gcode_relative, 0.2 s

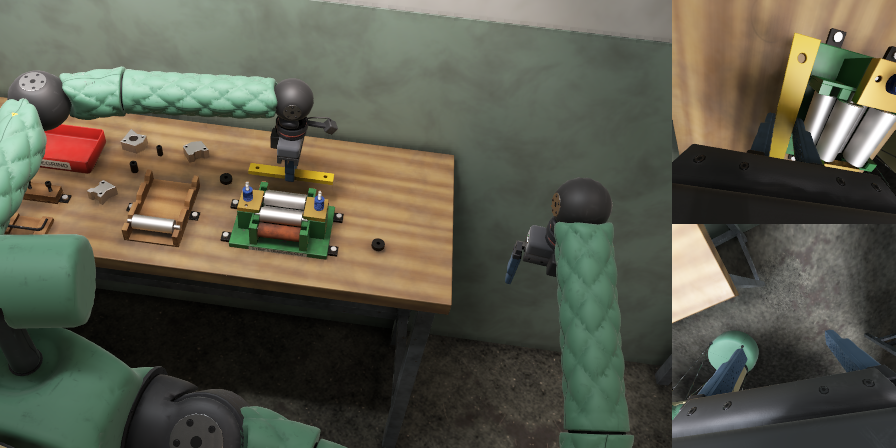R 510 -714 236, 0 0 -100, 0 -100 0, 110. L 788 -162 84, -1 0 -100, -99 -13 1, 26. Base. Camera -305 -482 1228, 64 12 -76, 25 -97 6

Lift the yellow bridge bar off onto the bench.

T1 G91 G1 X0.0 Y0.2 Z0.1
T2 G91 G1 X17.1 Y2.4 Z-36.2 A0.0 B0.0 C0.0 S0.4
